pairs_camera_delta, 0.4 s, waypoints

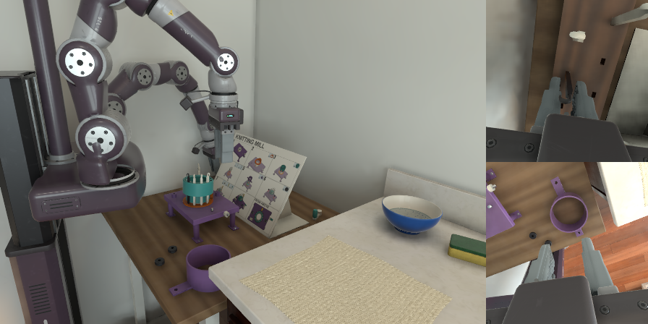R -48 -17 820, -2 95 32, 37 30 -88, 36. L -127 34 1529, 15 89 42, 58 27 -77, 18. Base. Camera 599, 1 -95 -32

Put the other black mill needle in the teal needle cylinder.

R: position x=+0 y=+0 z=+0 | L: position x=+1 y=+7 z=+3 rotation rx=+0.1 ry=+0.0 rz=-0.1 | base forward=+0 left=+0 turn_left=+0.0
